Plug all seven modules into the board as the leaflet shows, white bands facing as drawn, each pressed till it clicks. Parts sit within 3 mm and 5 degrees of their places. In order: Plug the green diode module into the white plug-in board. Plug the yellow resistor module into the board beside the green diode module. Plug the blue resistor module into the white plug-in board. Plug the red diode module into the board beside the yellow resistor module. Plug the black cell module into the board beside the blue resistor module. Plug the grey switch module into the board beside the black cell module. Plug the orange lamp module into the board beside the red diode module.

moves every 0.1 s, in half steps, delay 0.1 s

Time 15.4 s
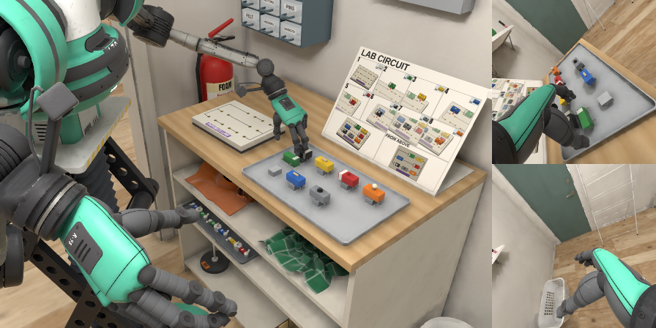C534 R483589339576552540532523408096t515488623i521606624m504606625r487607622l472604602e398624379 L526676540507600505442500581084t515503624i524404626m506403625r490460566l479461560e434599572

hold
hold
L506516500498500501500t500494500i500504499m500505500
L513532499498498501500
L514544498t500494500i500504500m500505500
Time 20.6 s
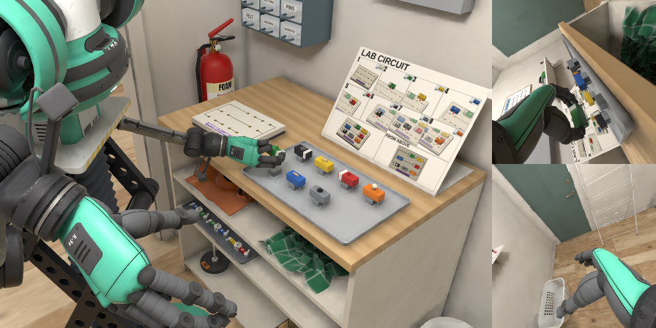C534 R483589338576552540532523408096t515488623i521606624m504606625r487607622l472604602e398624379 L513676525578522558440500580047t515484624i524423626m506422625r489458556l478459551e388622511

hold
hold
hold
hold
L498512494498498501500
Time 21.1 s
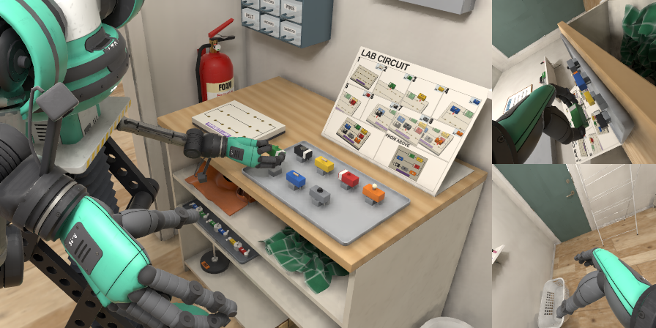C534 R483589339576552540532523408096t515488623i521606624m504606625r487607622l472604602e398624379 L513675525578521559440500580047t515484624i524423626m506422625r489458556l478459551e388622511

L494524490496498501500e505502496
L495532491e508504501
L497528497e511506506
L500524500e511506504
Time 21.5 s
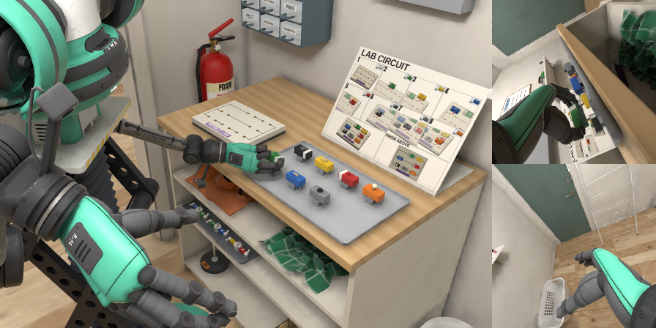C534 R483589339576552540532523408096t515488623i521606624m504606625r487607622l472604602e398624379 L512680524578522559439501580047t515484624i524423626m506422625r489458556l478459551e389622511

L500520500e510504505
L500516500e508504506
L500510500e505502506
L500508500e504502507
